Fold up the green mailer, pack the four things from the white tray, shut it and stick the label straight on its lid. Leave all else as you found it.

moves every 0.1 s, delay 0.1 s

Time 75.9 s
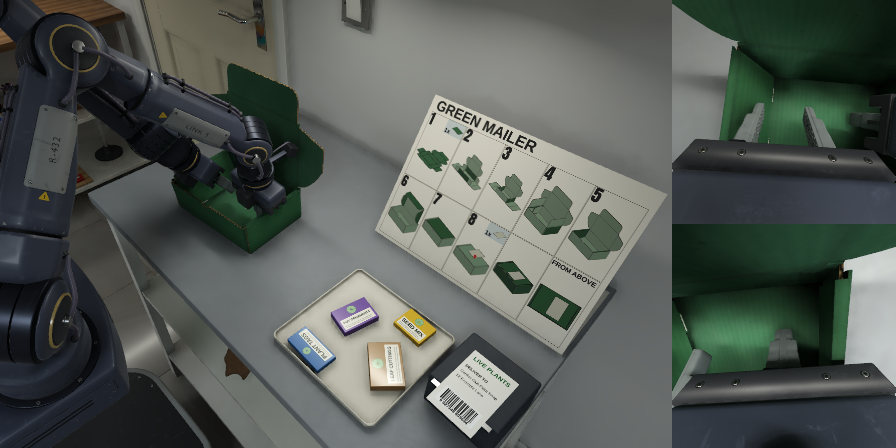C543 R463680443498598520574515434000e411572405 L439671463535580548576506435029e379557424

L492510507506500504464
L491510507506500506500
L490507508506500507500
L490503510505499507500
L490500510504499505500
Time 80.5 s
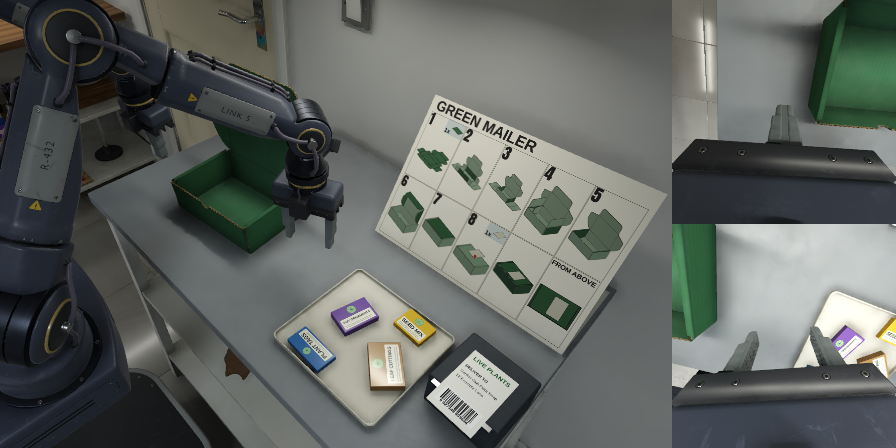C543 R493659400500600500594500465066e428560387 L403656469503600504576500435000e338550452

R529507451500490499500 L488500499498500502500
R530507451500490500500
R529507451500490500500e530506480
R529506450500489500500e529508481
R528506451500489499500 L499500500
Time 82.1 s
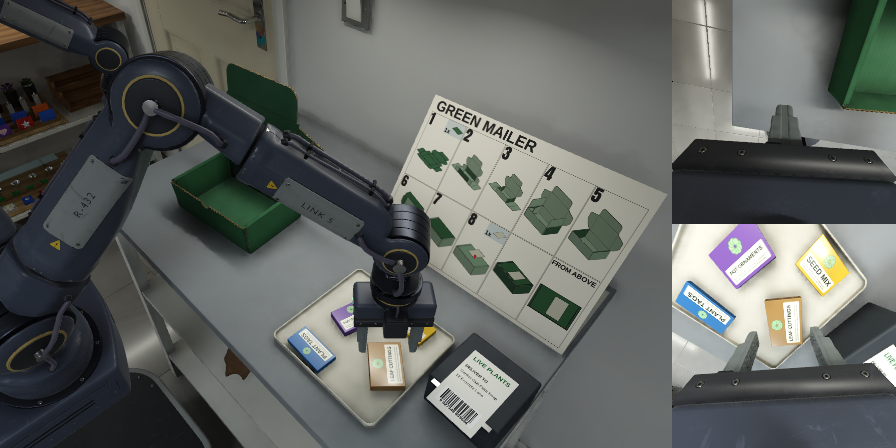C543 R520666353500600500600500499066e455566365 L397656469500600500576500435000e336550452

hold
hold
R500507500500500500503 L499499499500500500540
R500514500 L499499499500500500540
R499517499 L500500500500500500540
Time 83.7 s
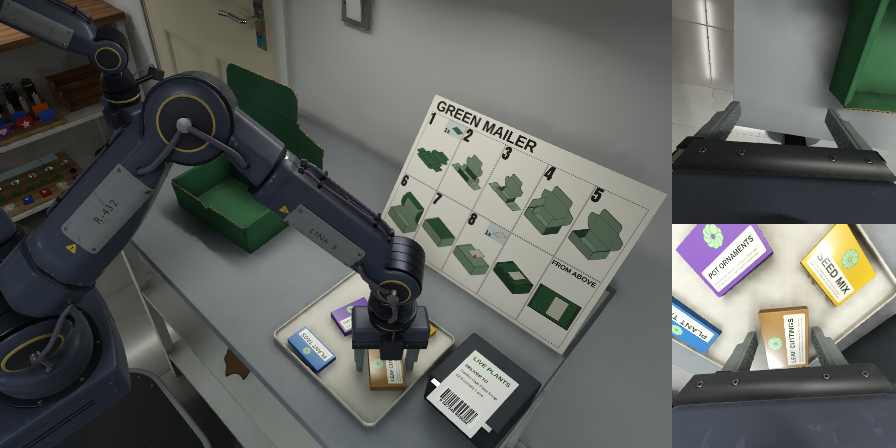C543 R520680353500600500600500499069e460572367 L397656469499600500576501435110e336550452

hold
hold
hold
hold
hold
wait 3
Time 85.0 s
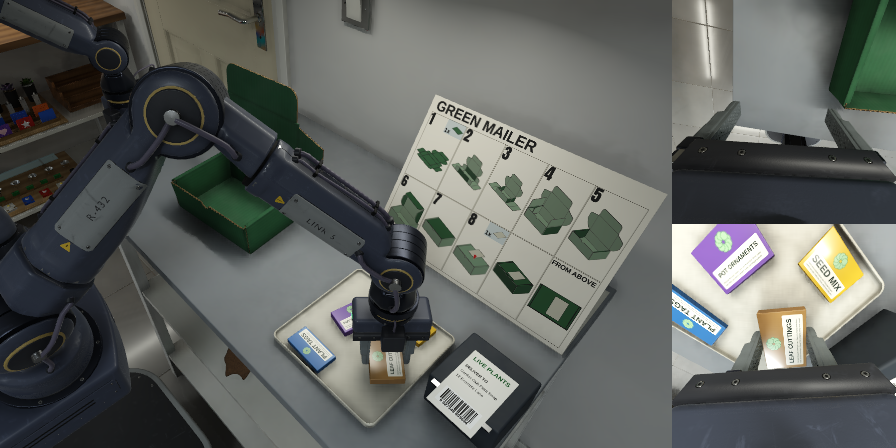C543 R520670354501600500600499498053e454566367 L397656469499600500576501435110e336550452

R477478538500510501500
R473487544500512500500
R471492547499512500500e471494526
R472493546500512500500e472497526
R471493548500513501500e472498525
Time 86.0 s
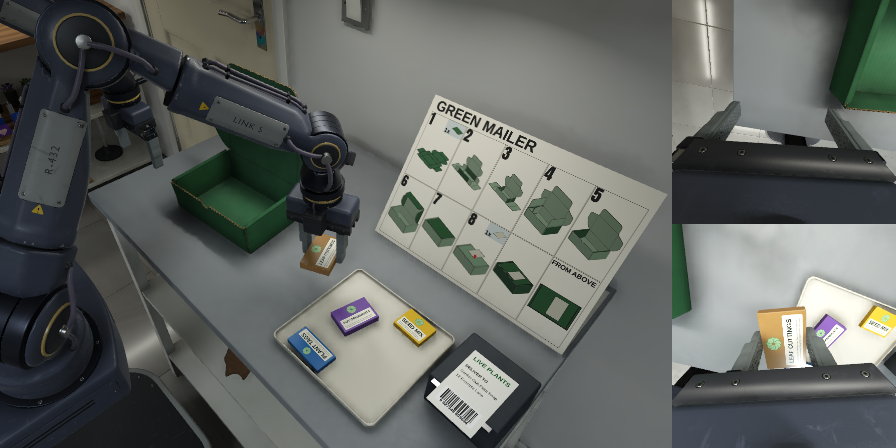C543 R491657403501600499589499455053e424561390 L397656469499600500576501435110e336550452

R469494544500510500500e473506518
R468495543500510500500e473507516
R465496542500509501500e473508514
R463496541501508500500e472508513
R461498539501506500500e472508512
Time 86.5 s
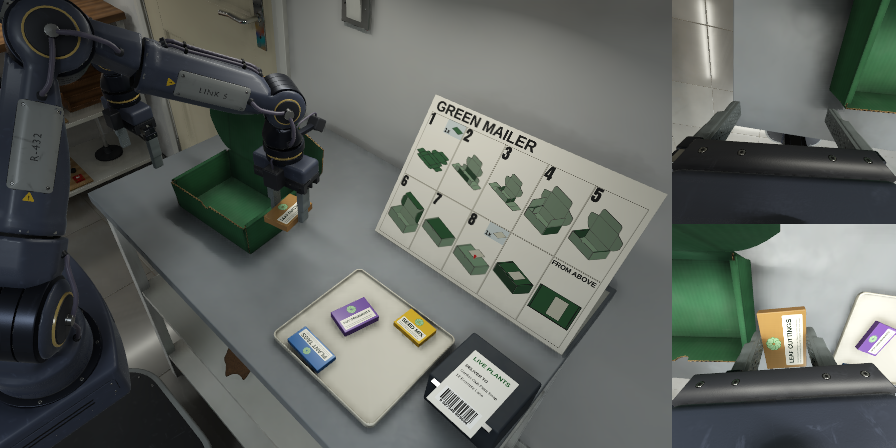C543 R476655425500600499581499442053e409564398 L397656470499600500576501435110e336550452

R460500537500505500500e473508511
R463507533500505501500e477511511
R469515527501504500500e482513512
R480528517e491515514
R493538505e501517515
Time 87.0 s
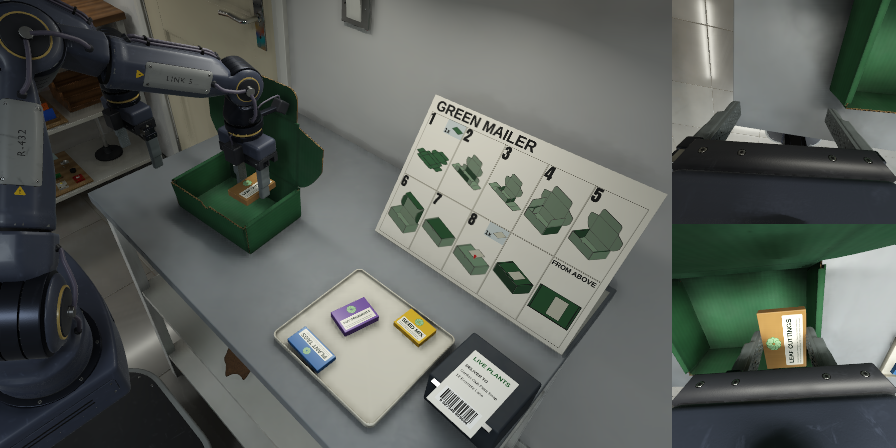C543 R458659443501600500576499435053e397570405 L397656470499600500576501435110e336550452

R499545499
R500543498500500500500
R500528499
R500514498
R500504499
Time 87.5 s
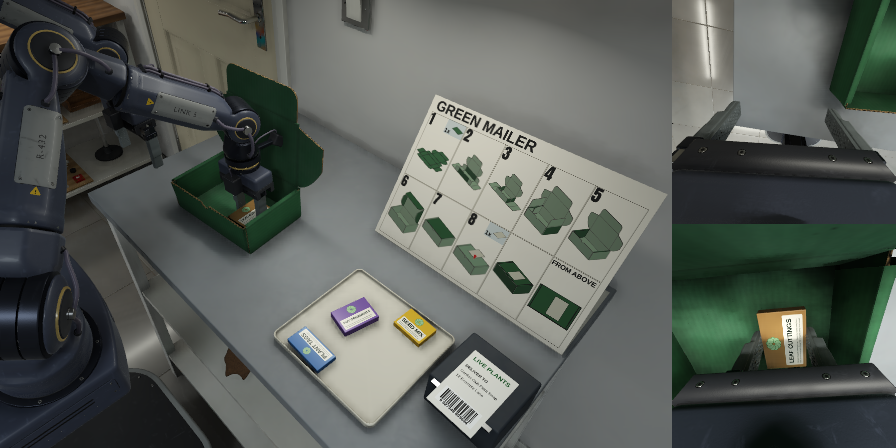C543 R457679444500600499576499435053e400577410 L397656470499600500576500435110e336550452

hold
hold
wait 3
R501499498
hold
R500499498
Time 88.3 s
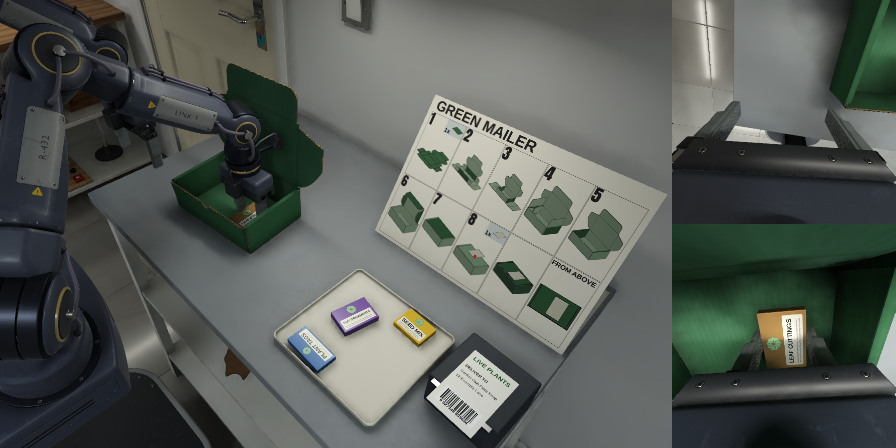C543 R457679443500600499576499435053e401578410 L397656470499600500576500435110e336550452

hold
hold
R500499499500500500515
hold
hold
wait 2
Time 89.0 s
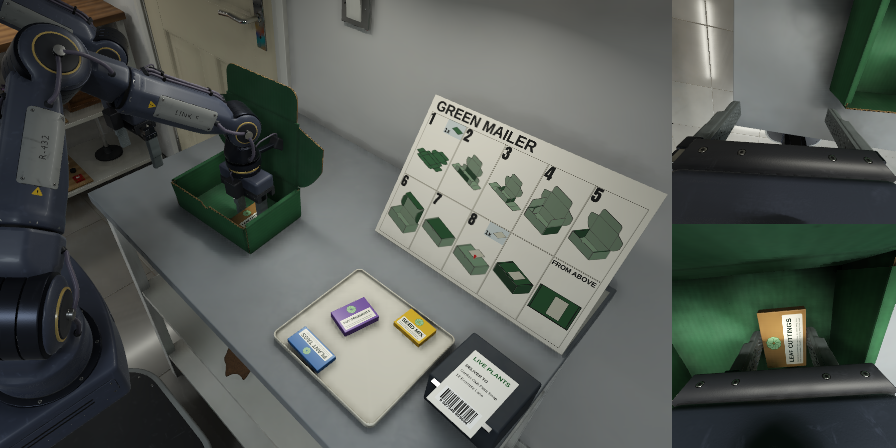C543 R457679443500600499576499435068e401577410 L397656470499600500576500435110e336550452

hold
R500496499
R500477499
R500457499e493482487
R501446498501500501500e493479483
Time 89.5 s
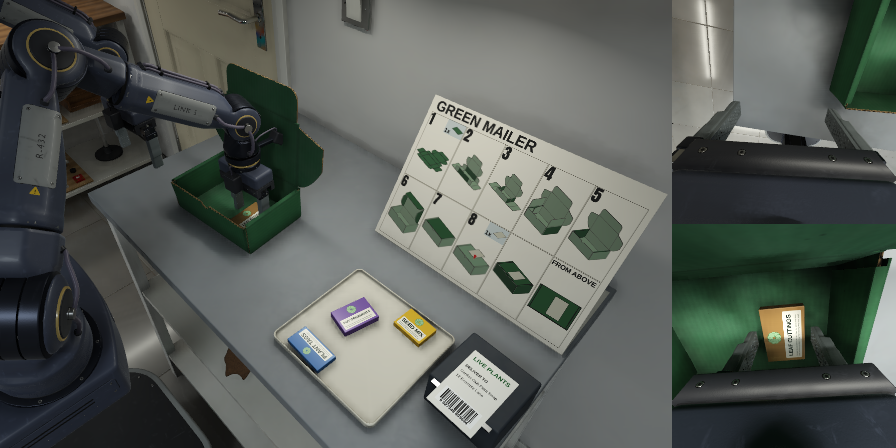C543 R458670443500600499576499435068e399573407 L397656470499600500576500435110e336550452

R504449495
R518465483500501500500
R531484471500502500500
R538496462500503500500e524493493
R537500459500503500500e524495494
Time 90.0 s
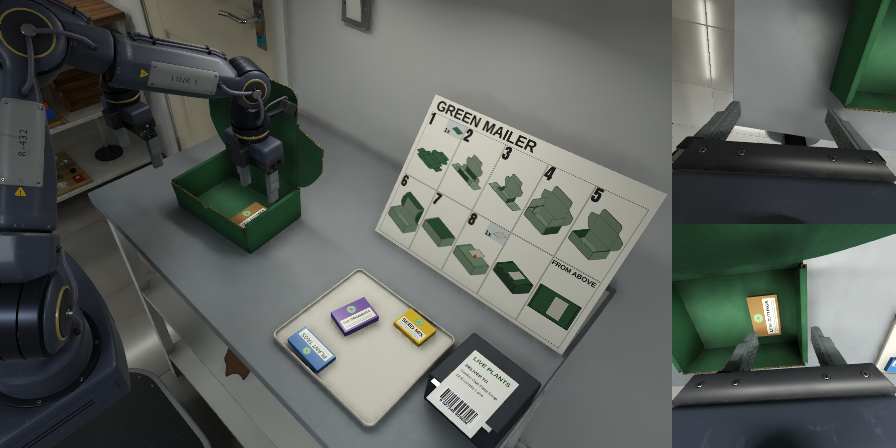C543 R470655431500600500574500432068e404565400 L397656470499600500576500435110e336550452

R531503456500503500500e522494492
R525504454500503500500e520492489
R521505450500503500500e518492487
R517506450500503500500e517492486
R515507447e517491485
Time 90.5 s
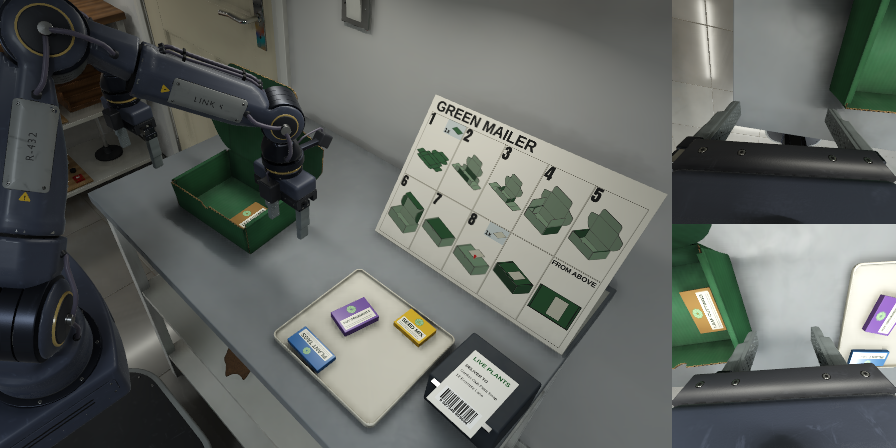C543 R482658405499600501570501428068e415561393 L397656469499600500576500435110e336550452

R513507448500502499500
R511507449500503499500
R511508447499503500500
R510508447499503500500e521496484
R510508447500503500500e521497484
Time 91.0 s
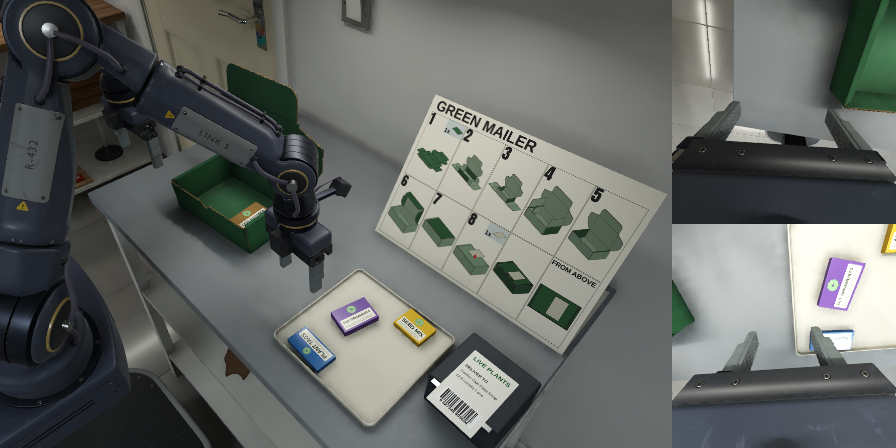C543 R487662380500600500567500426068e425557384 L397656469499600500576501435110e336550452

R510507448500503500500
R509507451500503500500
R505504469
hold
hold
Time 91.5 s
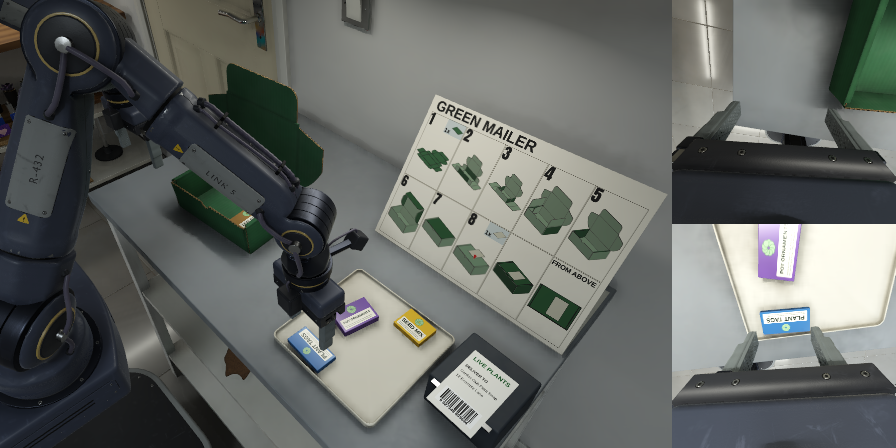C543 R490665361499600501564501423068e433556376 L397656469499600500576501435110e336550452

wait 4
R499500500
hold
hold
hold
R500504499500500500527
R500509499
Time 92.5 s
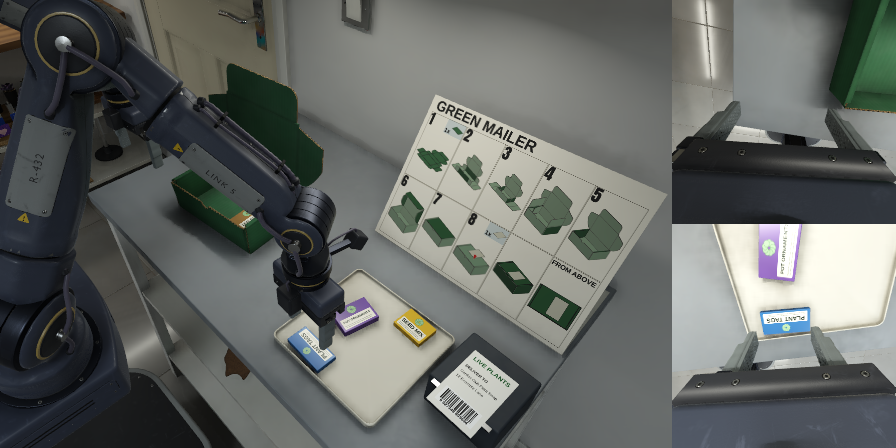C543 R490666362500600500564501423068e433556376 L397656469499600500576501435110e336550452

R500511499
R500511498499500499500
R500511499
R500512499
R500515499e510509505
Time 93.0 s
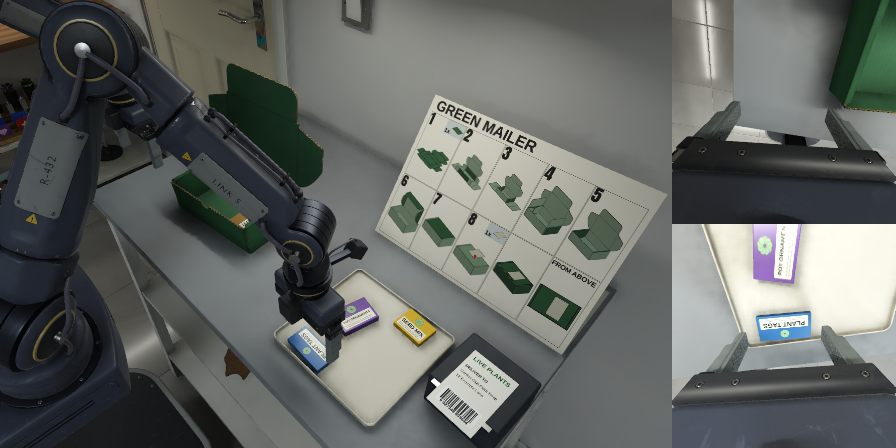C543 R491672361500600499564499423095e437559377 L397656469499600500576501435110e336550452

R500518499e512510506
R499516499e511509504
R499510499
hold
hold
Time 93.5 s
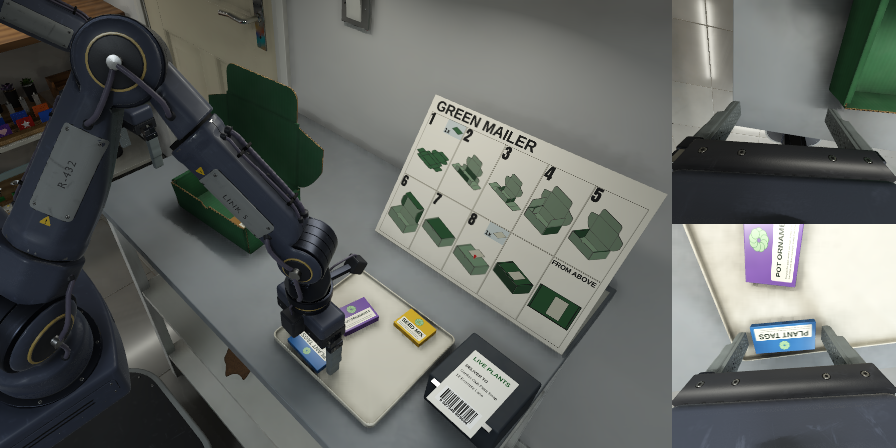C543 R491679361500600499564499423095e441562379 L397656469499600500576501435110e336550452

hold
R500500500500500500477
hold
hold
R499499499
hold
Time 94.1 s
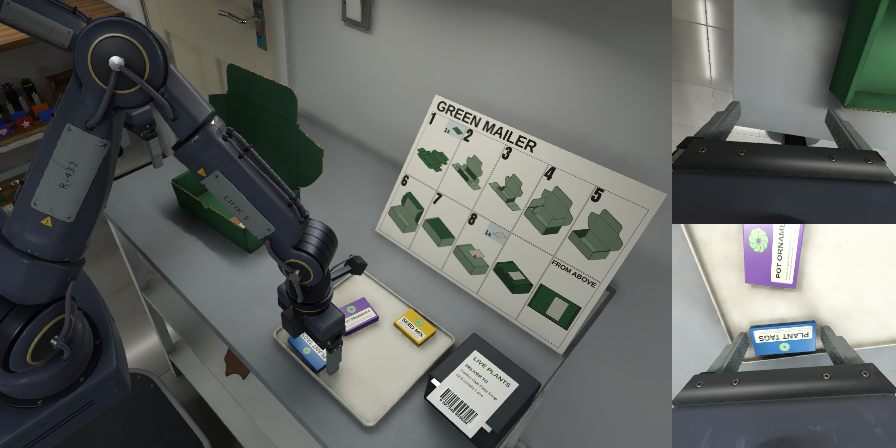C543 R491679361500600499564499423080e442562379 L397656469499600500576501435110e336550452

hold
R499489500
R499471500501501500500
R499461508501505500490
R497464521500513500500e470492512
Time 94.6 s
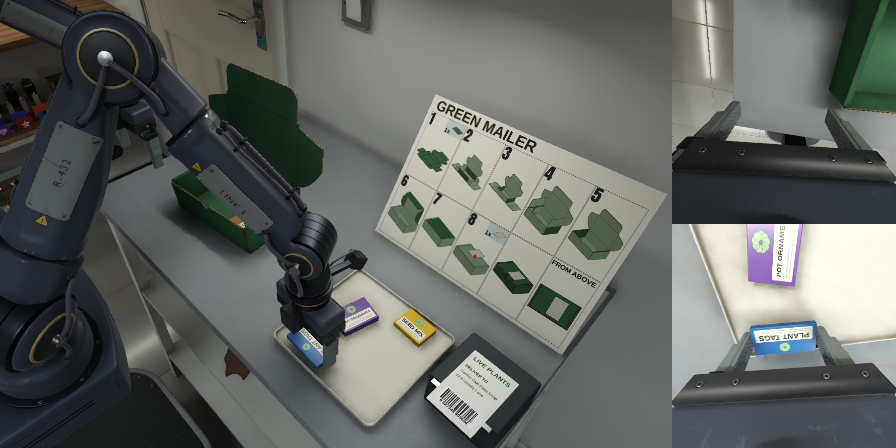C543 R491670362500600501562500421079e435558377 L397656469499600500576501435110e336550452

R495474532500519500500e471501524
R493483540500523500500
R493490542500525500500
R493492542500526500500
R493493542501525500500
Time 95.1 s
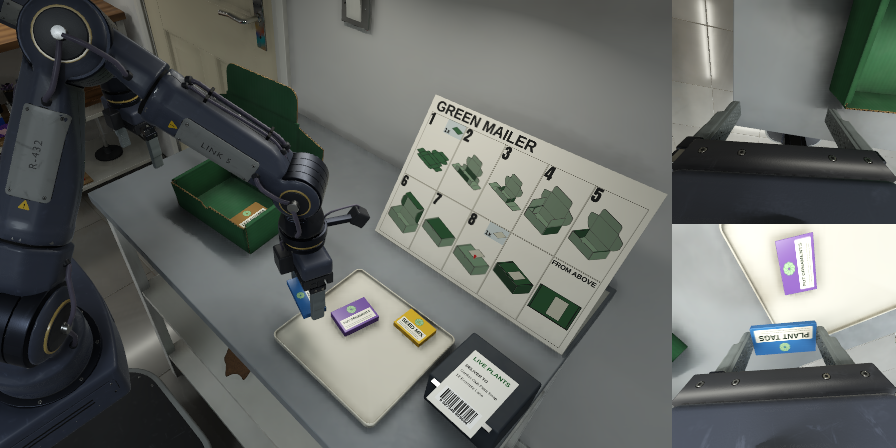C543 R489661380501600500530499404079e422561391 L397656469499600500576501435110e336550452

R492493542501525500500e480517525
R491493543500525500500e479518525
R489493544500525500500e479518522
R485493547501525500500e478517520
R481493549501525500500e475518519
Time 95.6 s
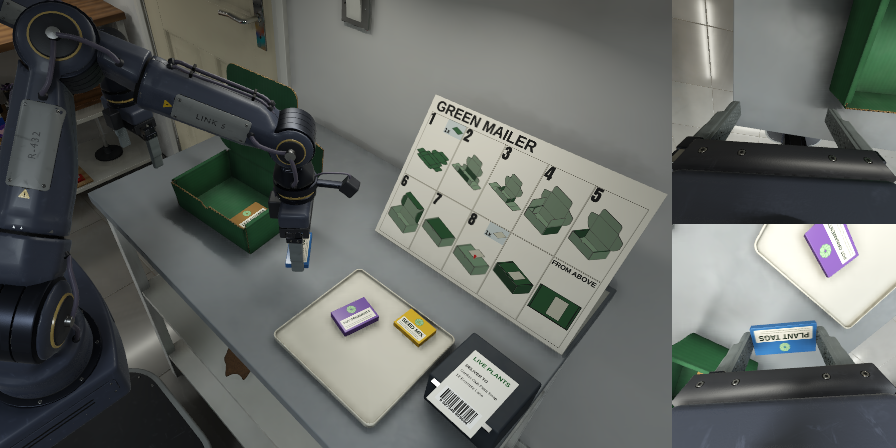C543 R484658404500600499484500401079e410570404 L397656469499600500576501435110e336550452

R477494548501522500500e474516516
R472495546500520500500e473515513
R468496545500517500500e472514510
R465497542501513500500e473513507
R462498540501511500500e472512505
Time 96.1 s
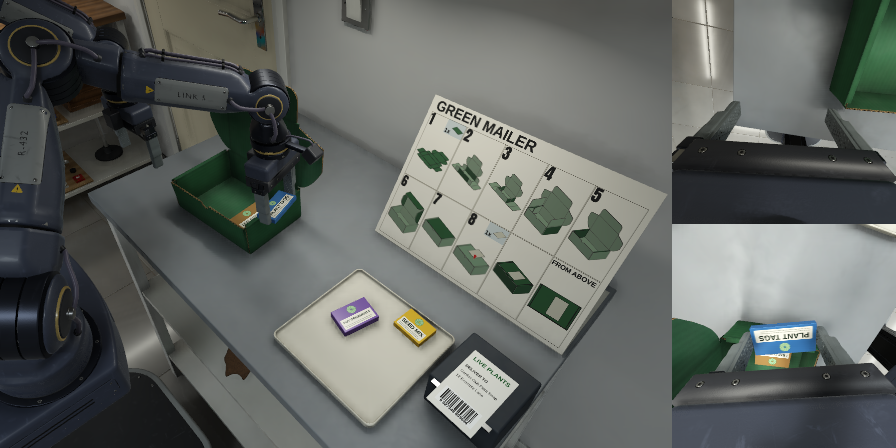C543 R471655429501600499450500414079e395578410 L397656470499600500576501435110e336550452

R460498537501509500500e473510503
R459499536500507501500e475510502
R459499536500506501500e476511502
R460503534500505500500e478513502
R463510531501505500500e481515503
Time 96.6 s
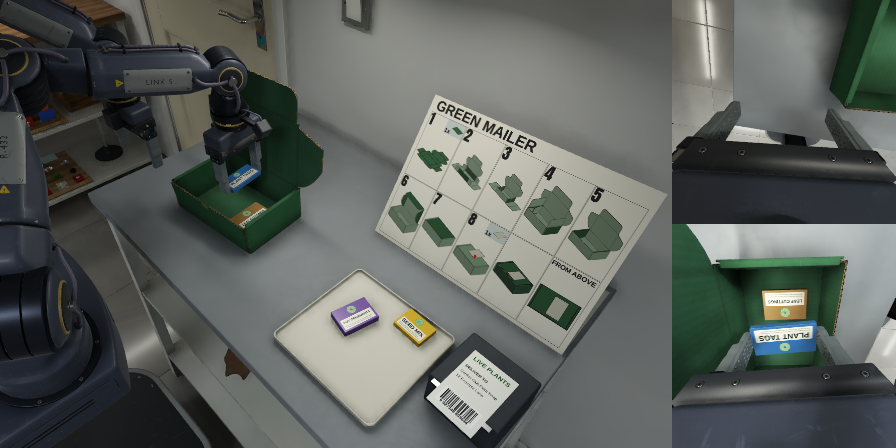C543 R448655452501600499437500422079e381584412 L397656470499600500576501435110e336550452

R473521522501504500500
R487534510
R497543502
R501545498e502521510
R500537498e501520509
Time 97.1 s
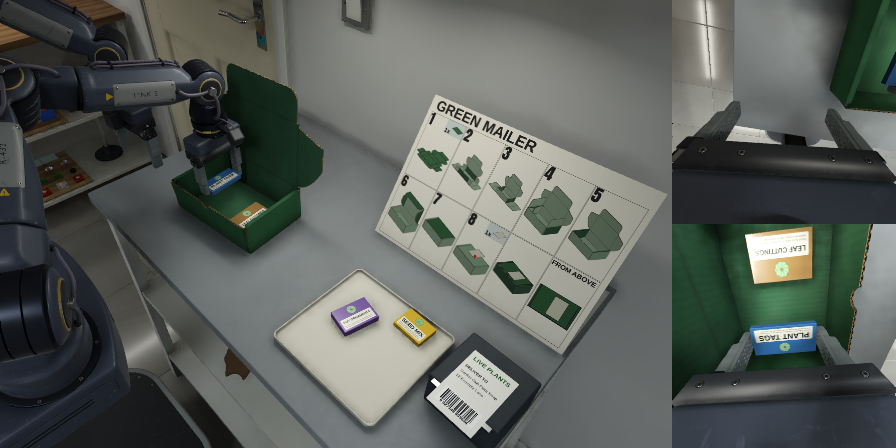C543 R441671458501600500434500425079e378594416 L397656470499600500576500435110e336550452

R500521499e501514506
R500509499e501506503
hold
hold
hold
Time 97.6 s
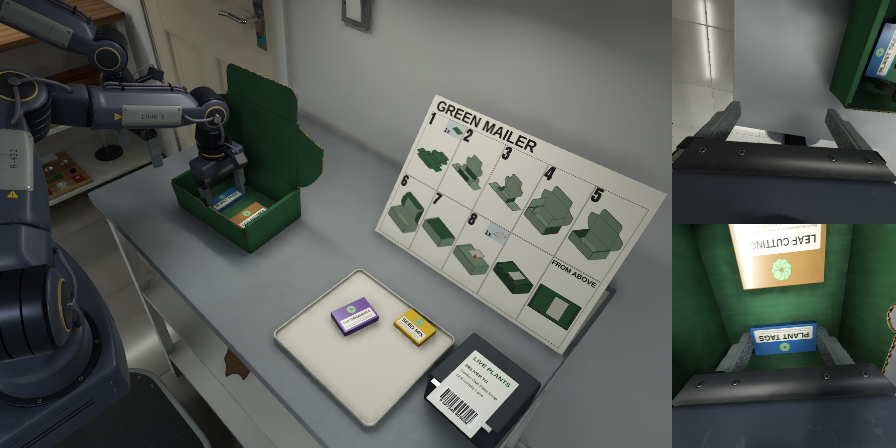C543 R441680458501600500434500425079e378597417 L397656470499600500576500435110e337550452

hold
hold
R500499498
hold
hold
hold
R500499499500500500515
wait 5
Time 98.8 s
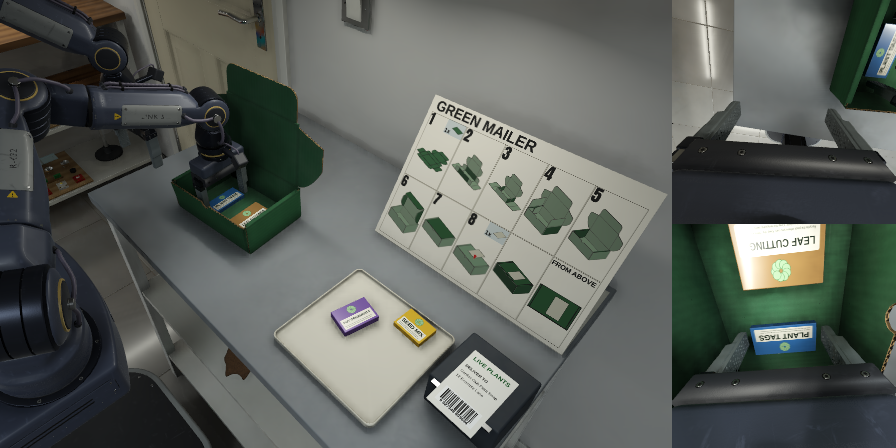C543 R441680458501600500434500425094e378597417 L397656470499600500576500435110e337550452

R500487498
R500465498
R501449498e501477490
R502445497e502477490
R512457489500497500500e508480492
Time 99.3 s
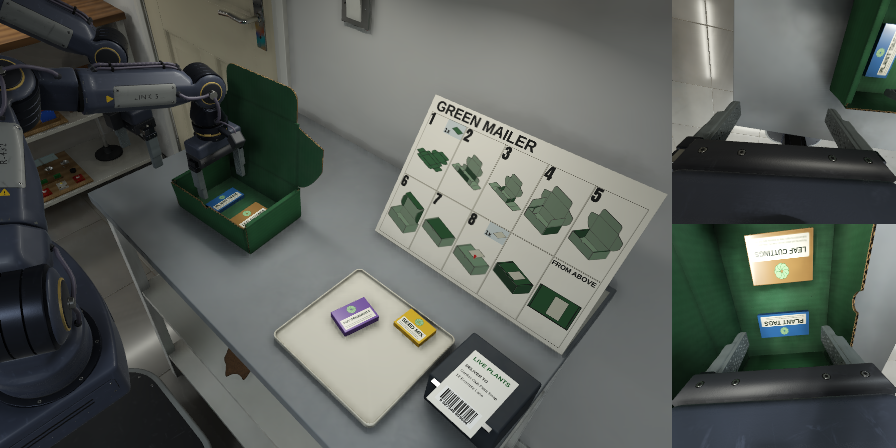C543 R441662457501600500434500425094e378588413 L397656470499600500576500435110e336550452

R527476476500493500500e516482495
R538492466500490501500e523486498
R542498463500489501500e526488500
R542500463500488500500e528489499
R542500462500488499500e530489498
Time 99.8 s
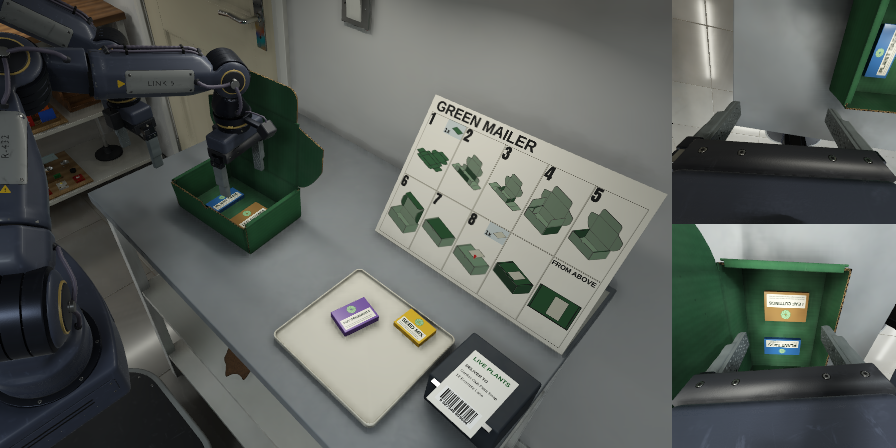C543 R459655441500600500448500414094e389580411 L397656470499600500576500435110e336550452

R541501461500487500500e531490497
R539502461500485500500
R538503459500484500500
R536504458500482499500
R534505458500481499500e533493492
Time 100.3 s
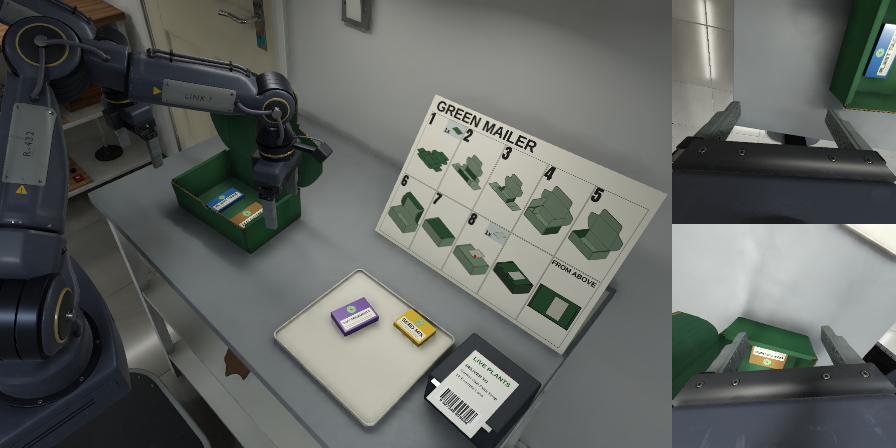C543 R481657418500600501478501402094e406573407 L397656470499600500576500435110e336550452

R534506457500480500500e535495491
R534508455499478500500
R532508455500477500500
R530508455500476499500
R530509454500475499500e537497481
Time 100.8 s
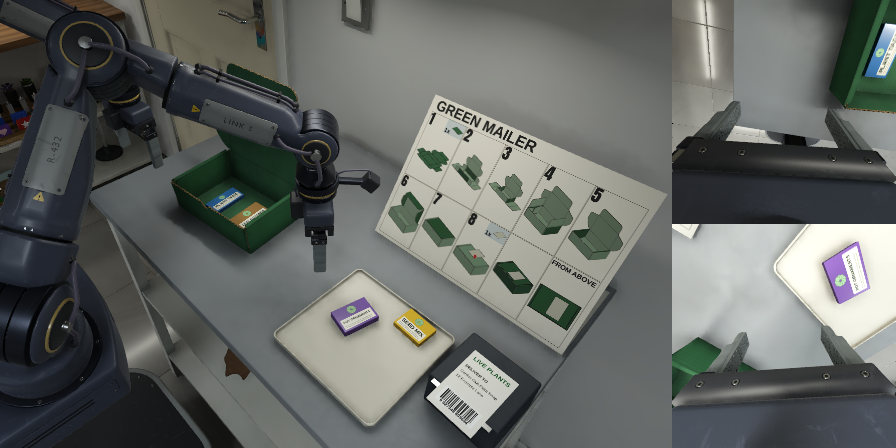C543 R498662394500600500519500402094e426569398 L397656469499600500576500435110e336550452

R529509456500476499500e536500481
R530509454500475500500e538501477
R523507464500481500500
R511503482500491500500
hold
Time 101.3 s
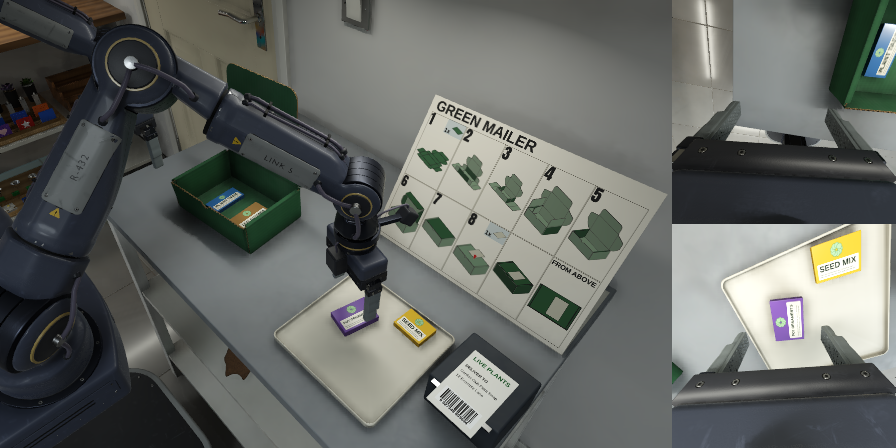C543 R509666378499600501548501412094e441569389 L397656469499600500576501435110e336550452

hold
R499499499
R500501499500500499470
R500505499
R499508499
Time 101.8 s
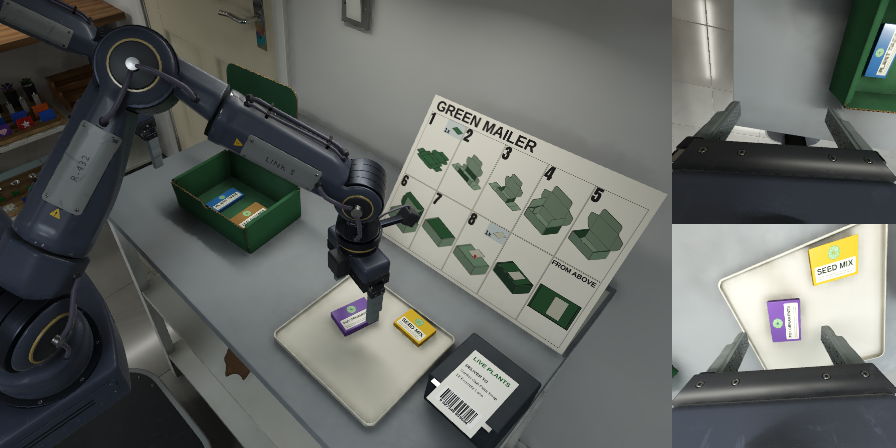C543 R509666378500600500548500412087e441570389 L397656469499600500576501435110e336550452

R500508499499499500500
R500508500
R500508500
R500508499
R500508498
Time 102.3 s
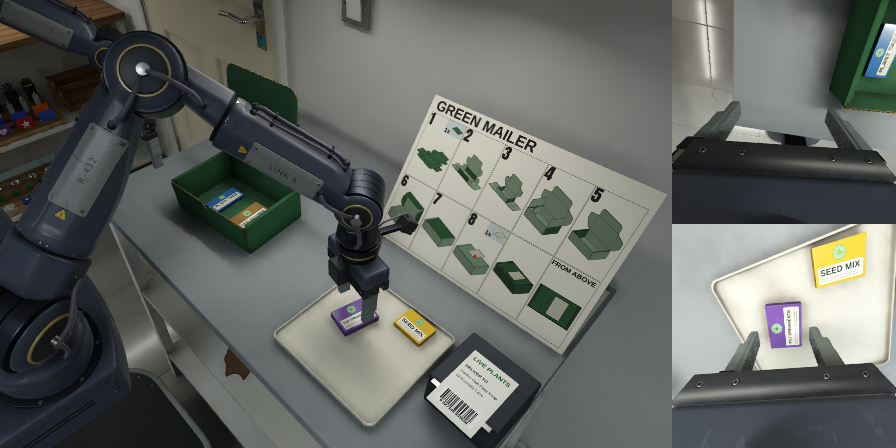C543 R510671377500600499549499413064e443572390 L397656469499600500576501435110e336550452

R500511499
R500517500
R499517500
R499512499e504509505
R499507499
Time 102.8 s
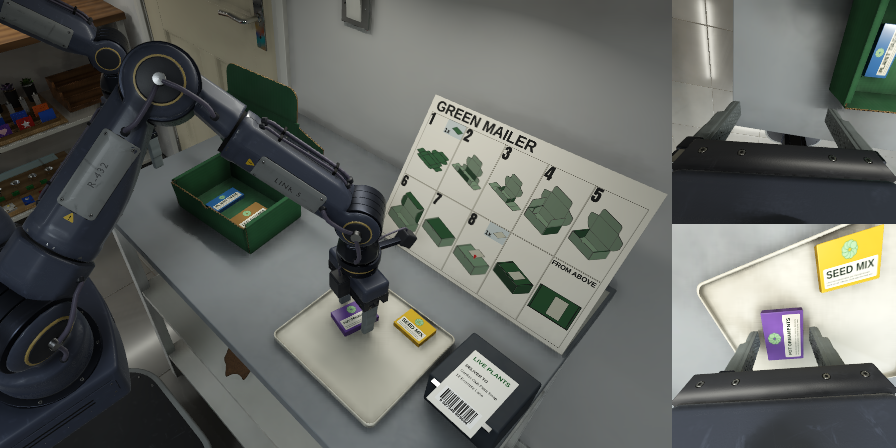C543 R510679377500600500549499413064e446576391 L397656469499600500576501435110e336550452

hold
hold
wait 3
R499499501
hold
hold
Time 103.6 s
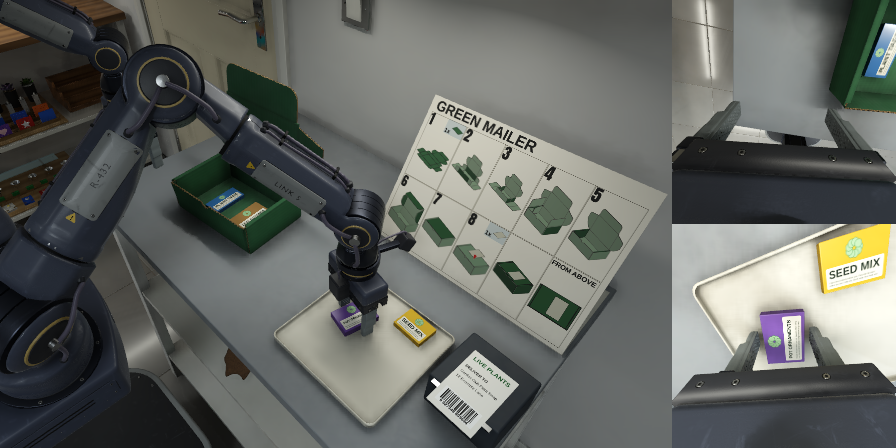C543 R510679378500600500549499413064e446576391 L397656469499600500576501435110e336550452

hold
R499500499500500500477
hold
hold
hold
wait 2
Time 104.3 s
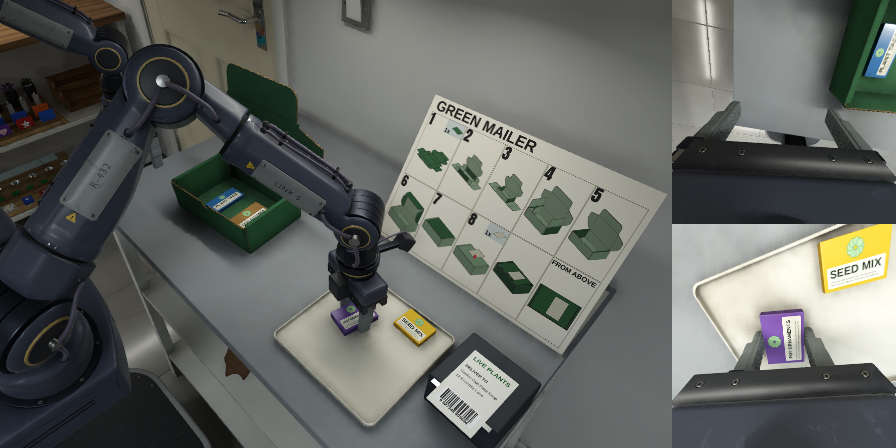C543 R509680377500600499549499413048e446576391 L397656469499600500576501435110e336550452

R499488500
R499470500
R494459508500499500490
R486461520500496500500e474482502
R477470533500493500500e469486508
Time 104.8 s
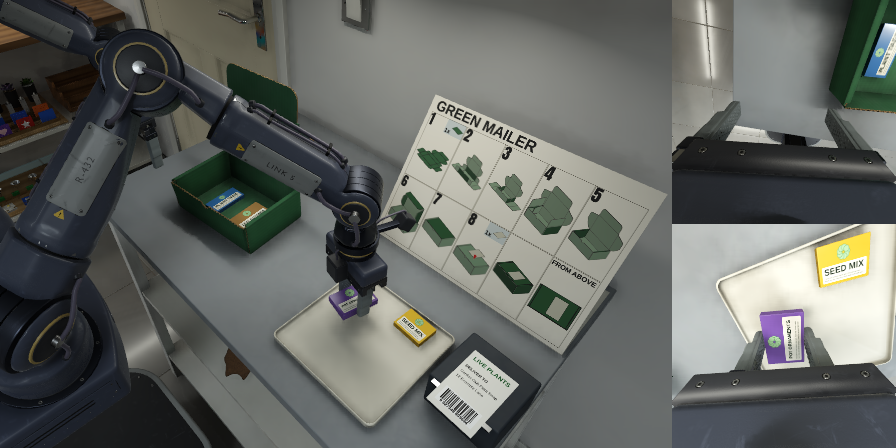C543 R506664383501600500552499415048e439569390 L397656469499600500576501435110e336550452

R471481542500491500500e468491511
R469488545500491500500e468494512
R467489547500491501500e468496511
R467490545500491501500e470498510
R465491546500491500500e470499509
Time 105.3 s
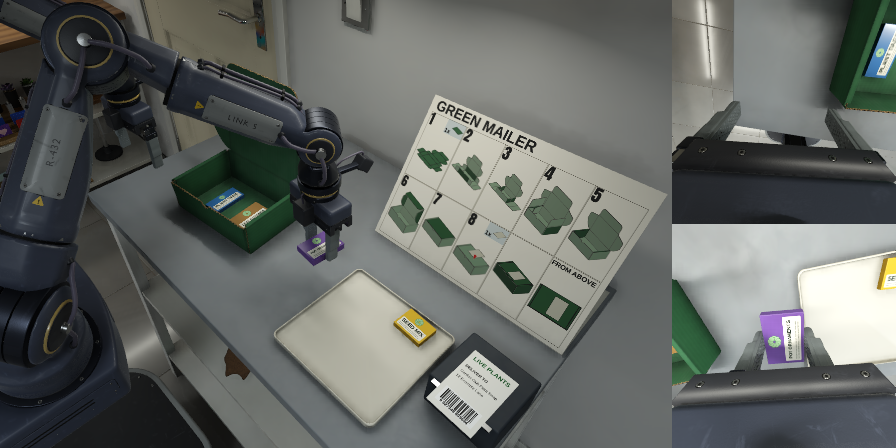C543 R492658405500600499564499423048e421565396 L397656469499600500576501435110e336550452

R464492545501492500500e470500509
R463493542501494500500
R462494542500495500500
R459496541500495500500
R459499538500496501500e473507508
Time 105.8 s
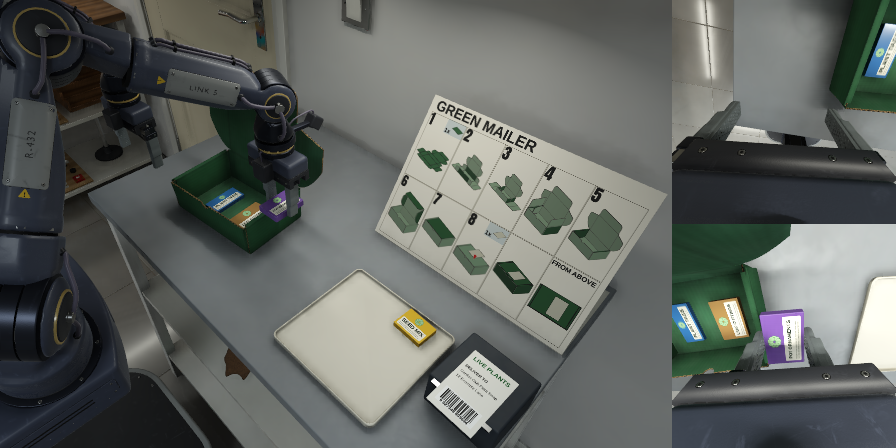C543 R472655429501600499573499431048e405566400 L397656470499600500576501435110e336550452

R459500537501497501500e473509509
R465510531
R476526520500499500500
R490540509
R497546502
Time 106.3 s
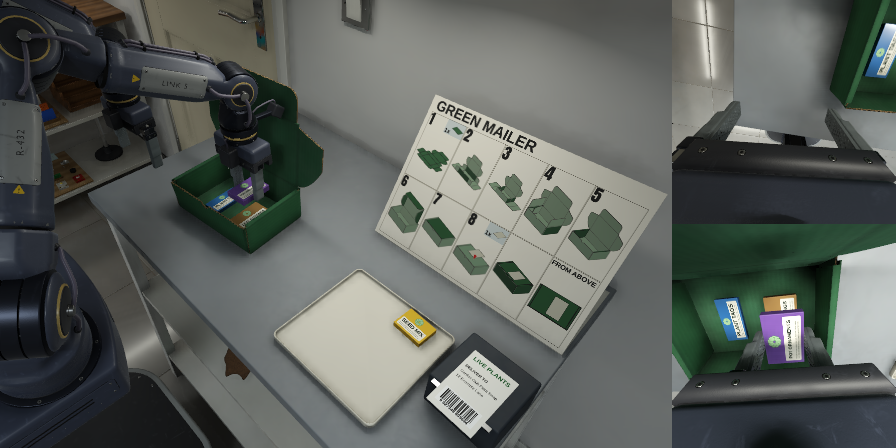C543 R457665443500600499575499434048e397572406 L397656470499600500576500435110e336550452

R500537499501500500500e505517513
R500521498
R500509498
R500502499
hold
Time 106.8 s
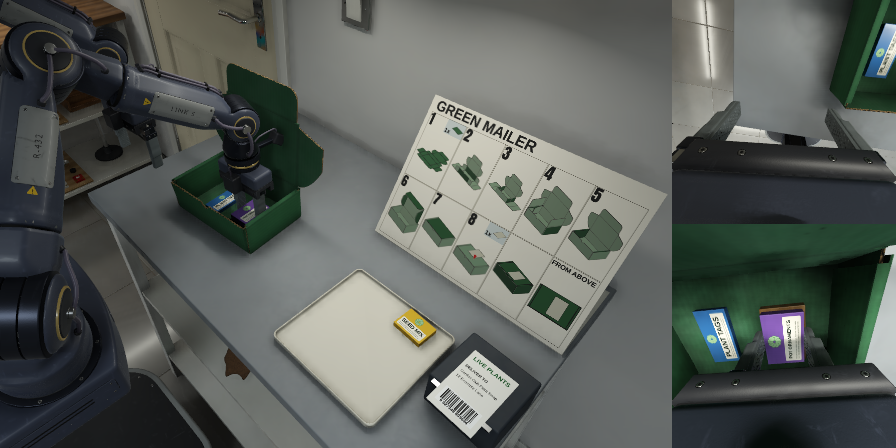C543 R457676443500600500575500434048e398577410 L397656470499600500576500435110e336550452

hold
R500499499500500500515
hold
hold
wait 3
R500488499
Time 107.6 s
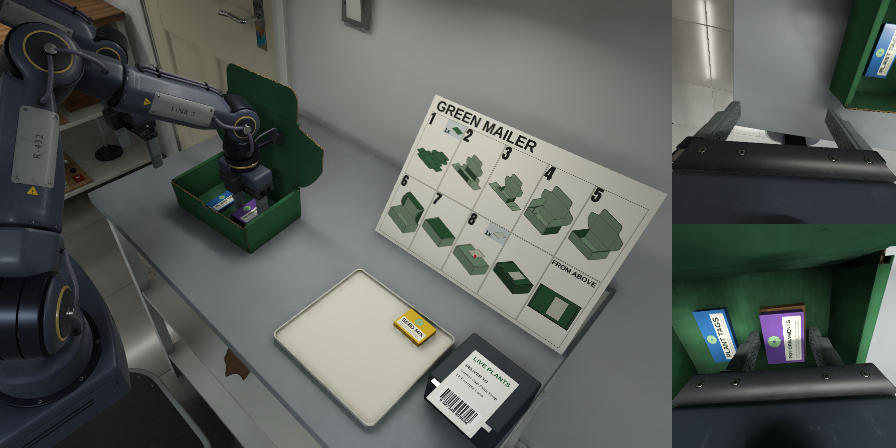C543 R457676443500600500575499434063e398577410 L397656470499600500576500435110e336550452

R500466499
R502452497
R507452492e499481484
R518464483500501500500e507486488
R530483473500502501500e518491492
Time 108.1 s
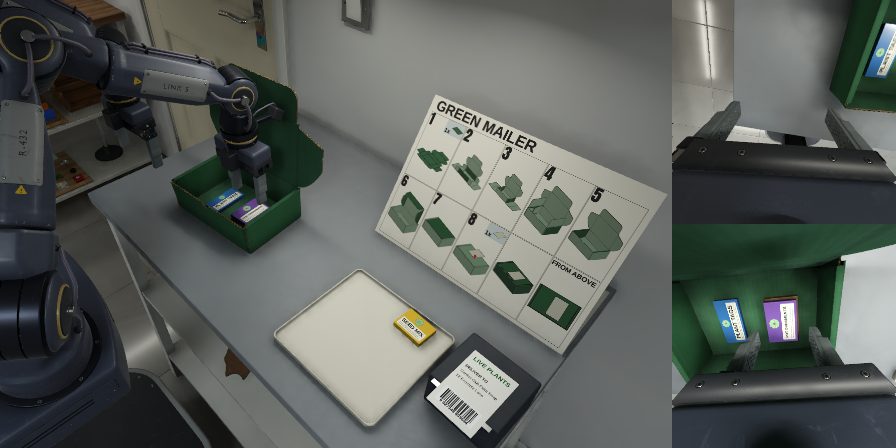C543 R459658441500600500575500434063e398568403 L397656470499600500576500435110e336550452

R539496465500503501500e526494495
R540501464500503500500e528496496
R539502464500503500500e529498495
R539503464e531500495
R540505464500502499500e532502495
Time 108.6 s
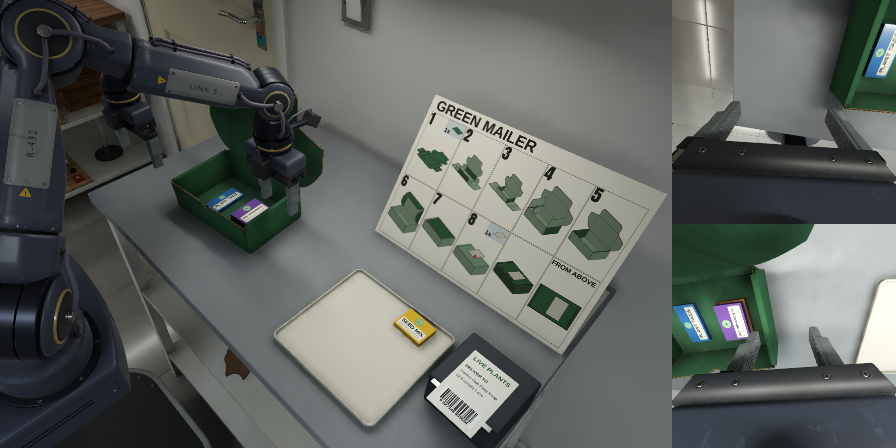C543 R479656423499600500571500430063e413566400 L397656470499600500576500435110e336550452

R540505464500503499500e533503494
R539505463500503500500e534505493
R540505463500503500500e535506492
R540506464e535508492
R540506463500502499500e536510491
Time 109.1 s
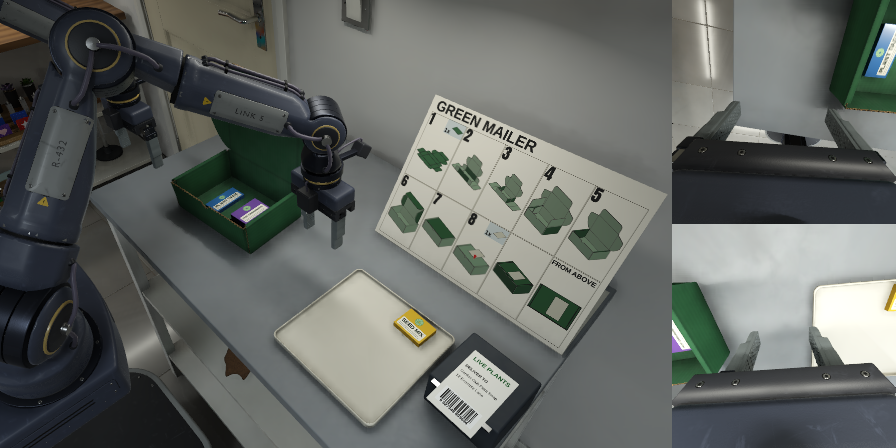C543 R502660402500600500568500427063e431569395 L397656469499600500576500435110e336550452

R539506464500503499500e535512489
R539506464500503500500e536514487
R539507464500503500500e537516486
R539507464e536517485
R538506464500502499500e535519483
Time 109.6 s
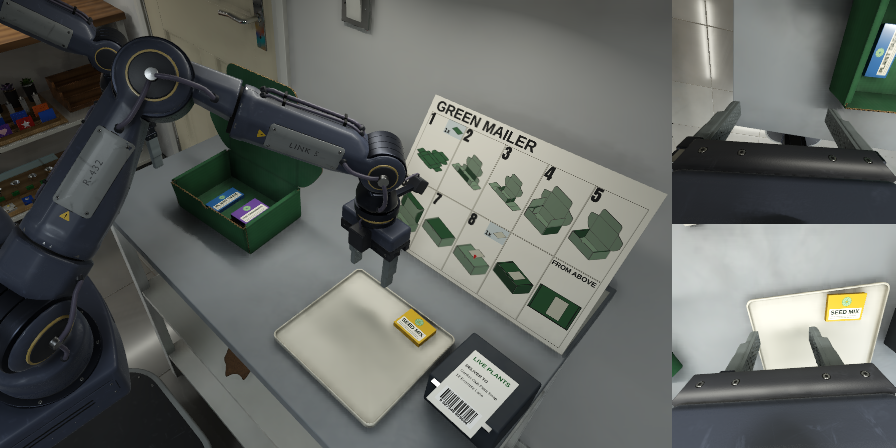C543 R523663383499600500565500424063e450576388 L397656469499600500576501435110e336550452

R538506465500503499500e535521480
R530505472e527518483
R515502485e514510491
Re503503499
hold
